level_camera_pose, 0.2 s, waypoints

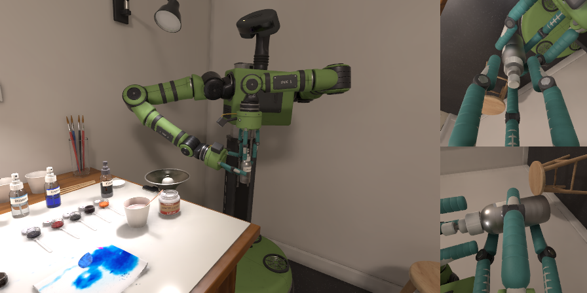R 103 266 782, 90 25 -37, -39 84 -38, 50. L 101 206 775, 2 100 -1, -64 2 76, 40. Camera 353, 1 23 97, 100 -5 0
R526566446590525463461584462050 L525551444502600499436502576040

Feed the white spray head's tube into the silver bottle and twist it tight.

R526566446590525463461584462012 L525543444502600499436502576045
